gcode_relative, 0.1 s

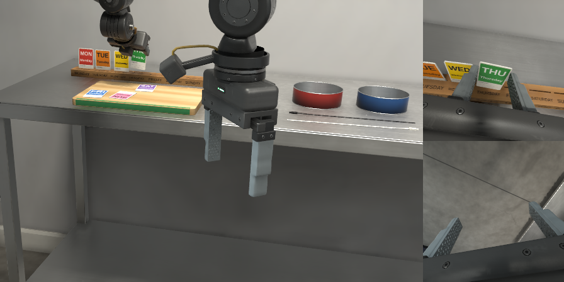R 448 -452 134, 0 0 -100, 0 100 0, 110. L 670 548 97, 53 70 -48, 77 -64 -8, 49. Base. Camera 124 -1000 400, 44 83 -34, 89 -45 4

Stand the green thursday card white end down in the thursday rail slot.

T2 G91 G1 X1.5 Y1.6 Z-1.0 A0.0 B-0.6 C0.3 S36.7
